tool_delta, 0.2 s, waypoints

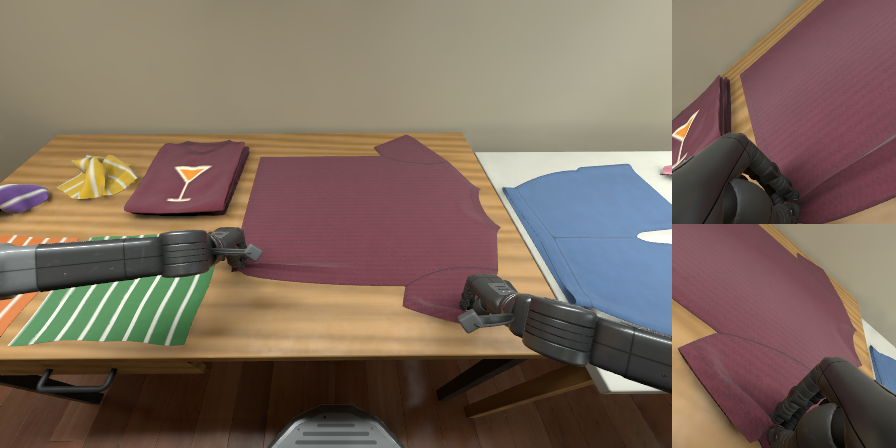R 277 557 239, -1 100 3, 0 -3 100, 0, tips 15 35 125, 21 49 125, 5 50 125, -12 47 122, -28 49 110. L -227 557 358, 0 100 2, -1 2 -100, 0, tips 15 -37 125, 21 -50 126, 5 -49 125, -12 -47 122, -28 -49 110. Base. Head 0 46. Camera 1373, 0 76 65, 100 0 0

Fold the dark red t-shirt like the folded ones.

R500498504501500500500t505539480i498478489m500489495r500500500l500500500 L500500502500500500500t505460479i498522489m500510494r500500500l500500500 B500499500 E499500
